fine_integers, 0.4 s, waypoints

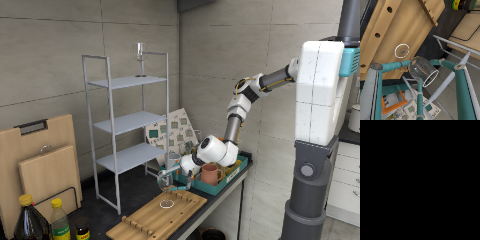R 535 81 144, 70 10 -71, 70 9 71, 61, tips 0 -37 199, 32 18 199, -32 18 199. Base. Camera -143 823 746, 60 -74 -31, -77 -63 1
53498,8079,14353,16546,18908,7899,6075,0,-3672,19870,3182,1844,19918,-3192,1838,19942,0,0,0

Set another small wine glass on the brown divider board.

53539,8015,13828,16352,18763,7971,4620,0,-2753,19717,1705,1193,19617,-1709,1207,19641,3,49,1
